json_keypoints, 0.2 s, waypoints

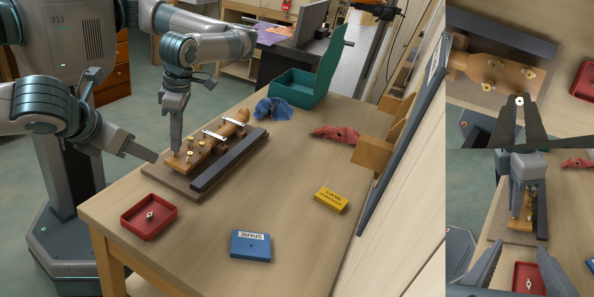R 607 -140 173, -10 71 -70, 99 13 0, 60. L 562 9 104, 0 0 -100, 58 -82 0, 13. Base. Camera 1084 -479 581, -50 67 -56, 76 65 10
{"right": {"points": [618.4, -225.1, 256.9, 567.2, -145.4, 173.1, 646.5, -134.7, 173.0]}, "left": {"points": [561.9, 9.0, 224.1, 571.2, -4.8, 104.2, 552.1, 22.2, 104.1]}, "base": [0.0, 0.0, 0.000]}

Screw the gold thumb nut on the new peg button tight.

{"right": {"points": [618.2, -225.1, 257.0, 567.0, -145.3, 173.2, 646.3, -134.6, 173.1]}, "left": {"points": [562.1, 9.2, 224.2, 561.5, -0.7, 104.2, 561.7, 19.3, 104.2]}, "base": [-0.1, -0.1, 0.000]}
